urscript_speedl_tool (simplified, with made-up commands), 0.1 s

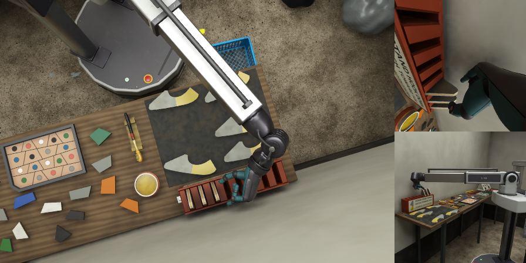R 84 1135 -80, -83 52 -19, 33 18 -93, 29, tips 17 17 122, 15 89 122, 7 34 76, -8 29 69, -17 32 60. Base. Camera 2144, 0 100 9, 100 0 0

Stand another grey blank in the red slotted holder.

speedl(in_tool([-0.014, -0.002, -0.003, 0.00, 0.00, 0.00]), a=5)
rq_move(128)
set_thumb([0.000, 0.000, 0.000])
set_index([0.000, 0.000, 0.000])
set_middle([0.000, 0.007, 0.031])
set_ring([0.003, 0.007, 0.014])
set_little([0.007, -0.001, -0.023])
set_base([0.000, 0.000, 0.00])
